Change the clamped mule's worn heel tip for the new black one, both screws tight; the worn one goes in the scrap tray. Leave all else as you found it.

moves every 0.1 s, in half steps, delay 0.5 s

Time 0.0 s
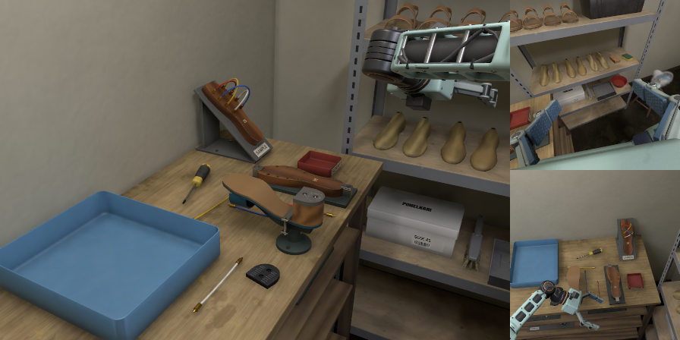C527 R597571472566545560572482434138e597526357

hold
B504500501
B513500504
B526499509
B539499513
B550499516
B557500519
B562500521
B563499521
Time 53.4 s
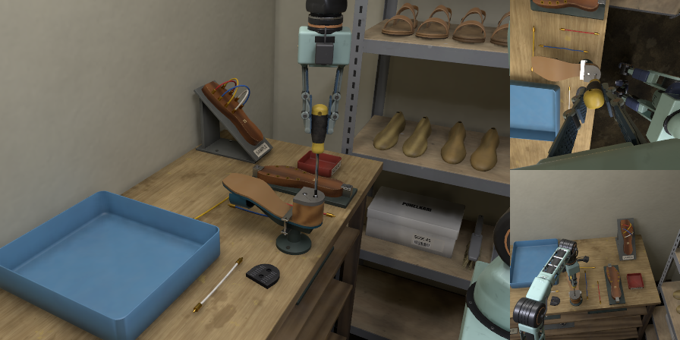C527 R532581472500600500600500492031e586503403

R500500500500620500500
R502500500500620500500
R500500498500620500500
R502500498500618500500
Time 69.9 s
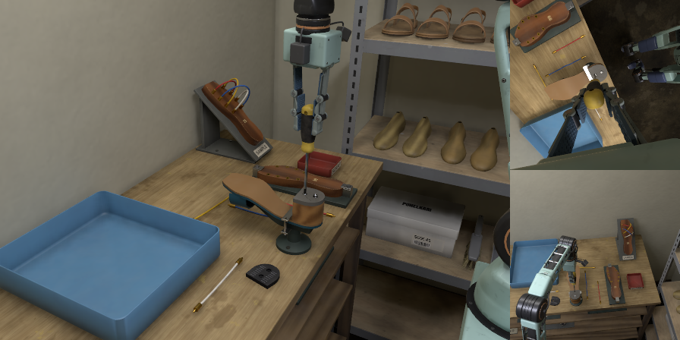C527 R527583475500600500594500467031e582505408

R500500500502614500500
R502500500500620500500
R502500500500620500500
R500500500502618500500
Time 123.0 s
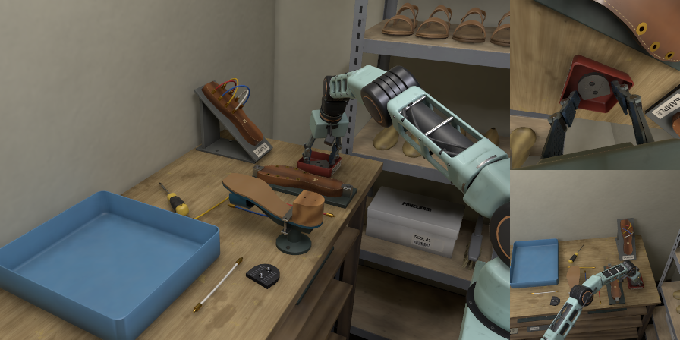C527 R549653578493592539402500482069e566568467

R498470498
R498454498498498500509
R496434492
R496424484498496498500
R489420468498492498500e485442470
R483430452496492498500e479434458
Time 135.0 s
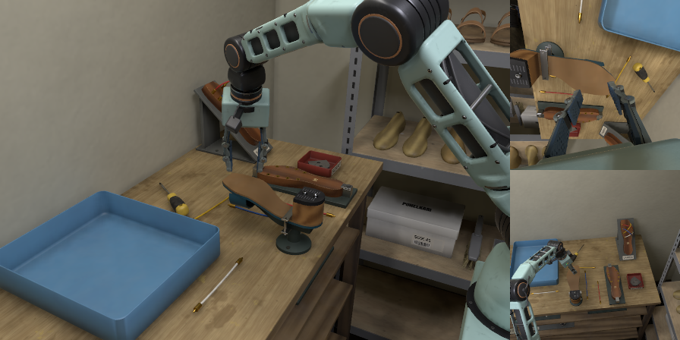C527 R486615494494595531400496491056e541526405

R433562533510476502500
R450568523508480502500
R466564517508486502500
R478546510506490502500
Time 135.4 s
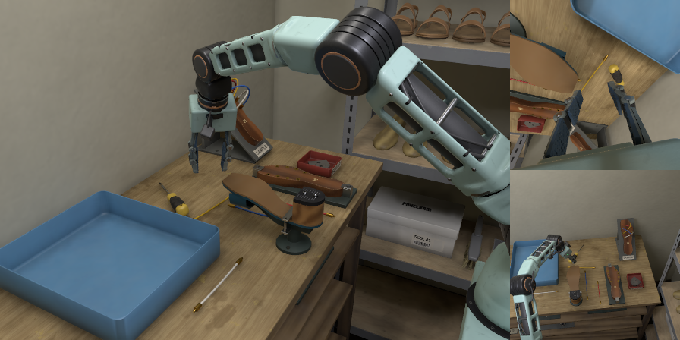C527 R466621503486593535405497469056e532539414

R486530506504494500500
hold
hold
R500498500
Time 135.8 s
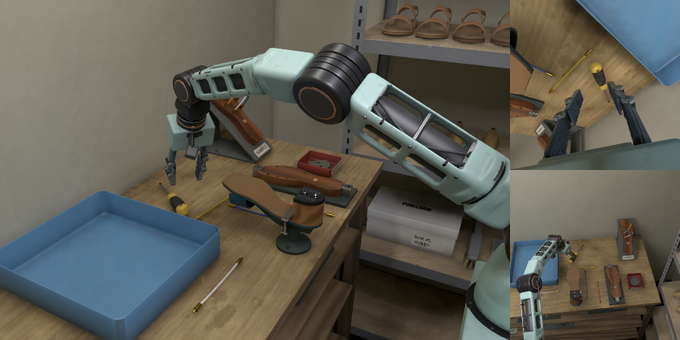C527 R455633508481591537410499457056e527551420

hold
R500504500
R498516506
R494532512
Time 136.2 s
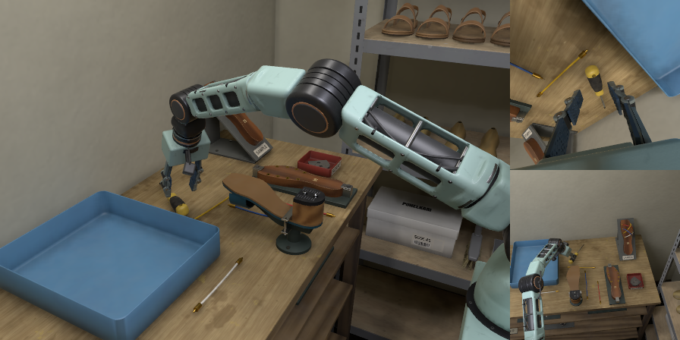C527 R453639509480590539411500454056e526554421

R492548516500498500500
R490554518
R492548518
R494538512
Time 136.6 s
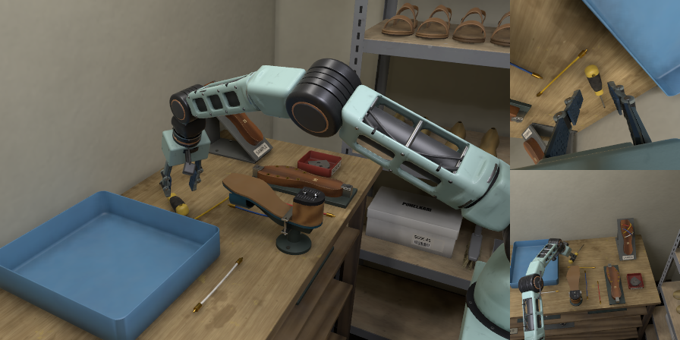C527 R453639509480590539411500454056e526555422

R498522506
R498510502
hold
hold
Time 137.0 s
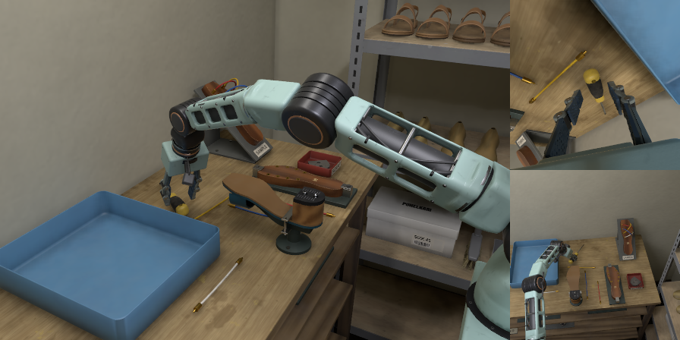C527 R450651513480590539412500453056e525564426

R500500500500500500473
hold
hold
hold
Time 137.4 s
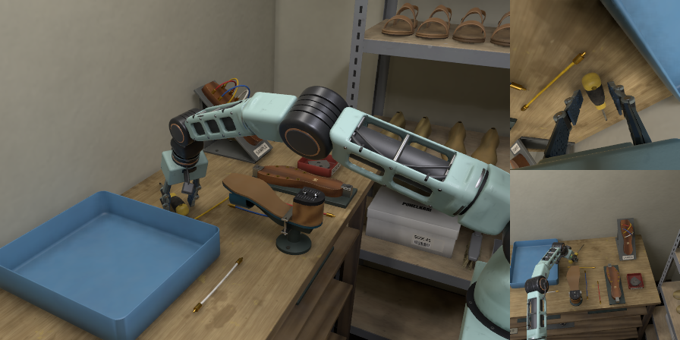C527 R450654514479590539412500453056e524566427

hold
hold
R500500500500500500495
hold
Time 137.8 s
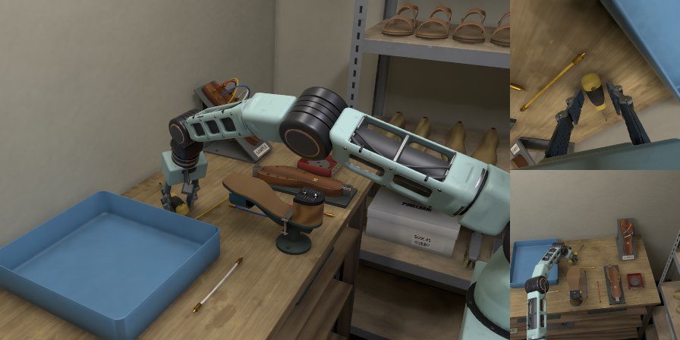C527 R450654514479590539412500453039e524566427

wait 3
R500492500
R502480500
R504458498500498498500
R508440494500494494500
R514418490498488488500
R520404488498484482500
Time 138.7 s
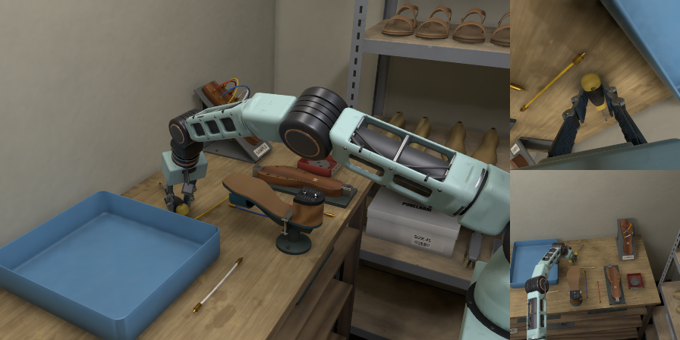C527 R450654514480590539412500453032e524566427

R524394489500482480500
R526392485500480478500
R530394481499476474500
R538402479499474470500
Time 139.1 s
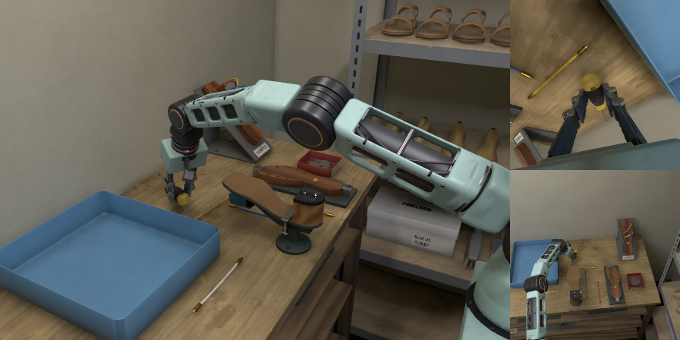C527 R452641512482591537414504449032e526559426

R549416473499468464500
R561426465499462458500
R567436459499458454500
R573442456499456450500e501462452
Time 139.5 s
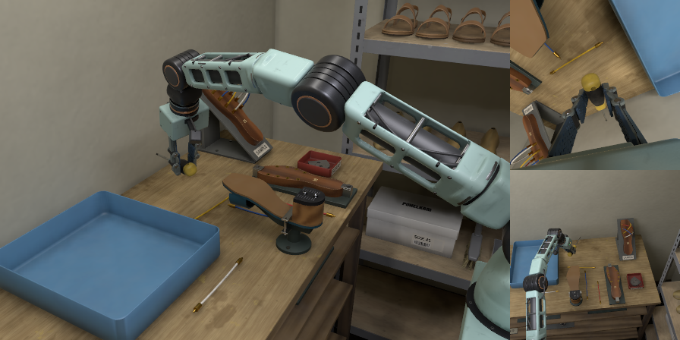C527 R459615508493593535427519434032e530552426

R573444454499456450500e503458444
R573442454499456450500e509450442
R575440456499456448500e515448438
R575442456497456448500e521450434
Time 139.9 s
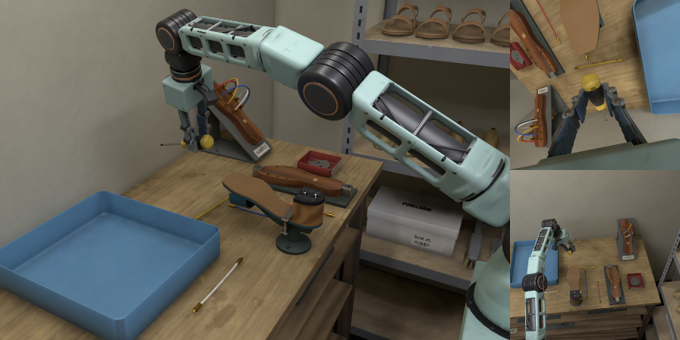C527 R470602502509593535453535419032e532546423

R573448456497456450500
R575452456499456450500
R577464454499454450500
R579476452499454450500
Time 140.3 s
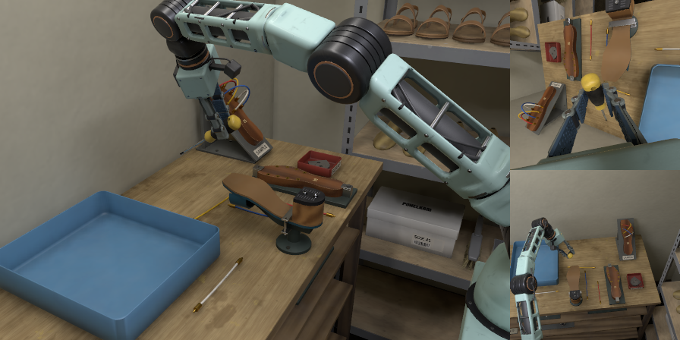C527 R486589493529586542498544410032e534534409

R579488452499456450500
R579494452497456450500
R575500456497460454500
R569504459497464458500
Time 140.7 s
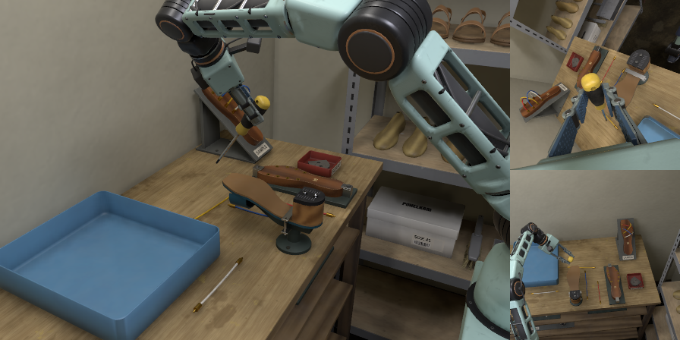C527 R504579482543571556548534419032e543522394

R551512469499472468500
R532518479498482480500
R514520490498492490500
R504514496500498496500
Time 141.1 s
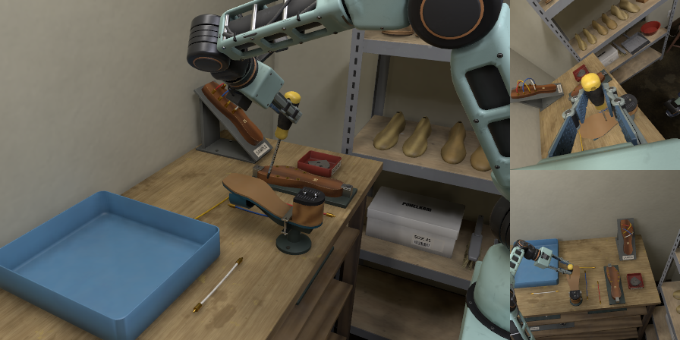C527 R521577472545556570579512440032e560510384

R500508498
hold
hold
hold
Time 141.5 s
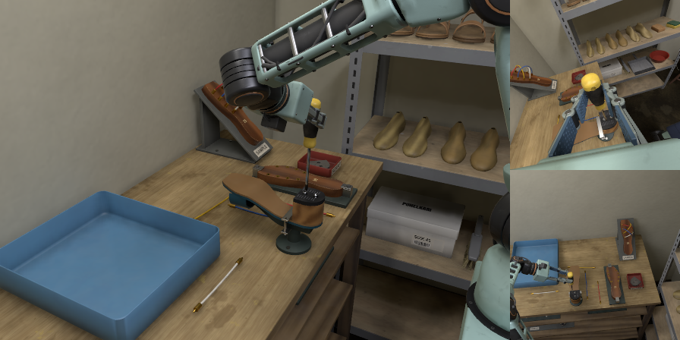C527 R527580469543550575586501450032e568507383

R500504500
R500510500
R500512500
R500512500
R500512500
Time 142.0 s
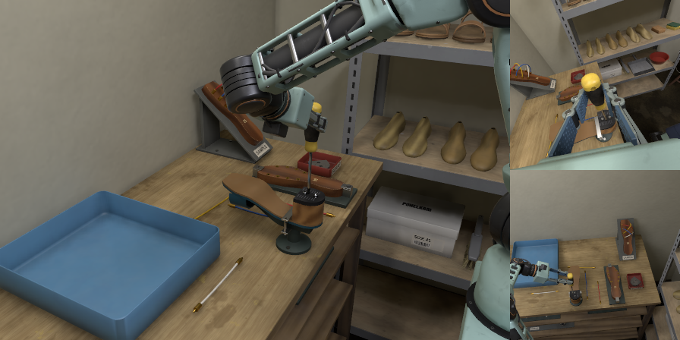C527 R527581468544550575586500449032e567507382

R500500500
hold
hold
hold
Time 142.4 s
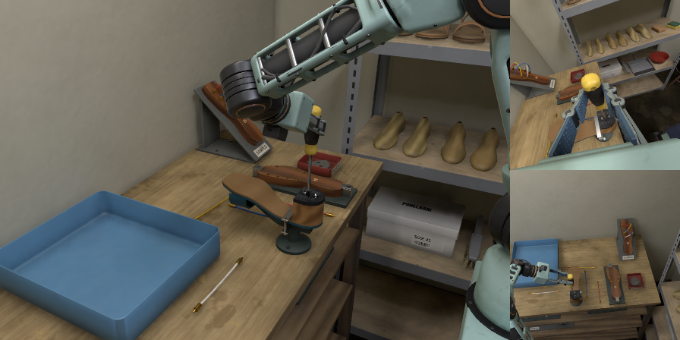C527 R527584468544550575586500449032e566507382

hold
hold
hold
R500504500
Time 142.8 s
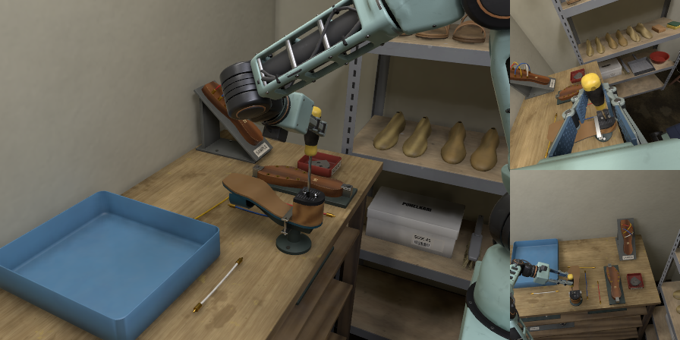C527 R527584468544550575586500449032e566507382

R500506500498500500500
R500506500494500504500
R500506500488500508500
R500506502476500513500
R500506502468500517500
R502506502464500521500
R502508500461500523500
R504510502460500521500
R504510502460500521500
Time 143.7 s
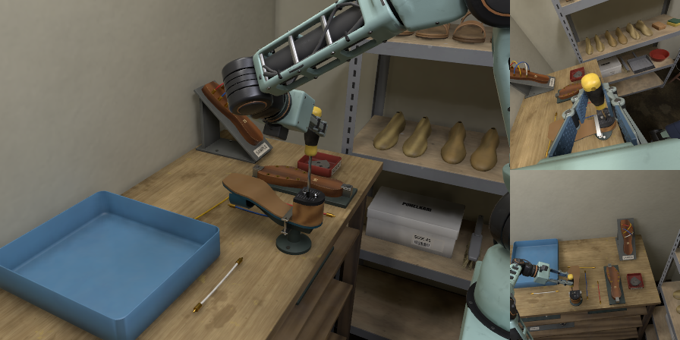C527 R527583468542555572586501449033e569506384

R502510502460502521500
R504510502462500521500
R502510502462500521500
R502512502460500521500
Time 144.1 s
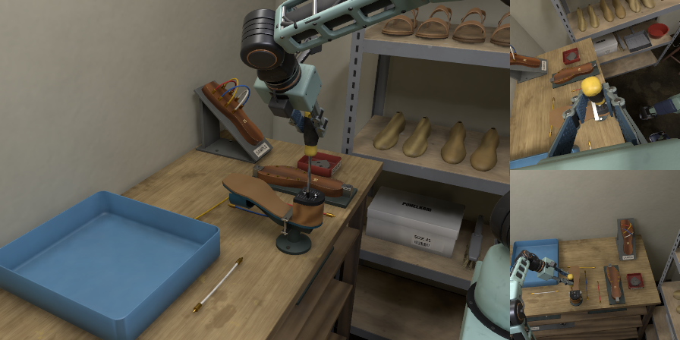C527 R528583469531578555586501449032e579503389

R502512502462500521500
R502514502464500519500
R502514500472500513500
R500514500480500510500
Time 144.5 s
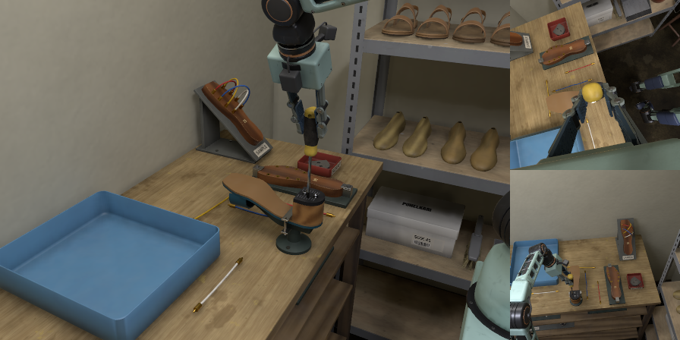C527 R528583470517593531586501449032e582502393

R500514498
hold
hold
R496514494
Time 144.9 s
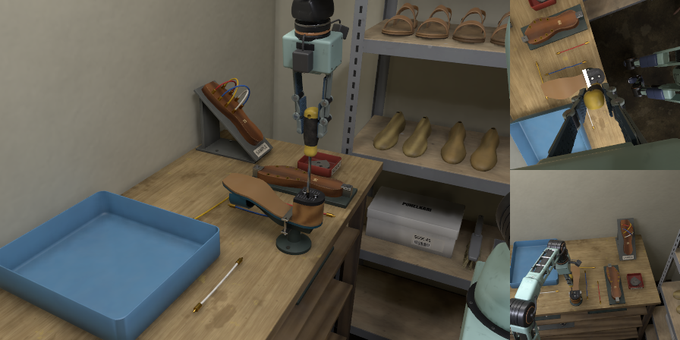C527 R528583471502600504586501449032e579503398

R494514490498500500490
hold
hold
hold
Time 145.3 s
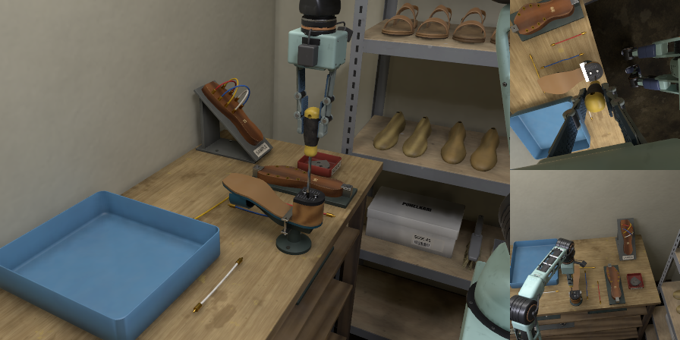C527 R529583471499600501586501449031e579504399

R498510498
R498496498
R500482500498498500500
R510480506500484500500
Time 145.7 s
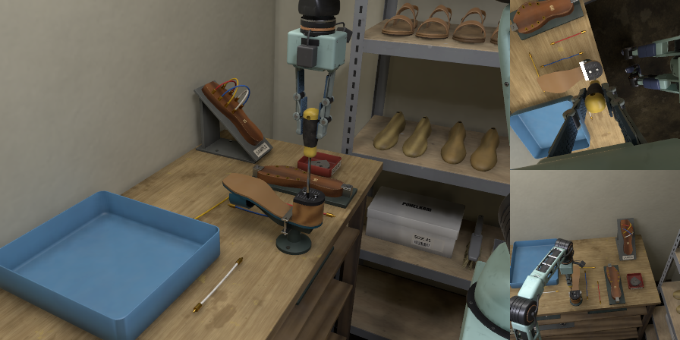C527 R528583469499600501586501449031e579504399

R518490508500468500500
R520498512500460500500
R520500512500460500500
R514502506500458500500
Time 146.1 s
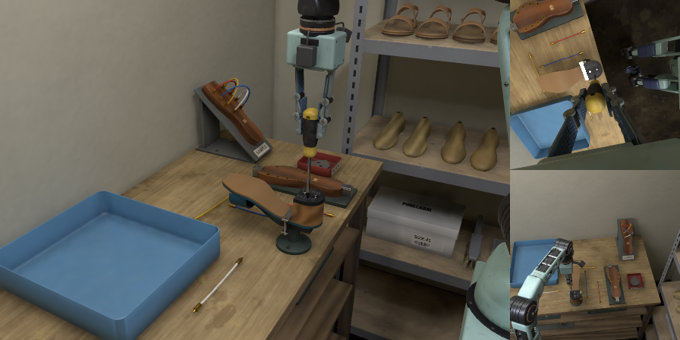C527 R528581469500600500586500450031e579504399

R506504502500462500500
R500502500500478498500
R500500500500492498500
hold
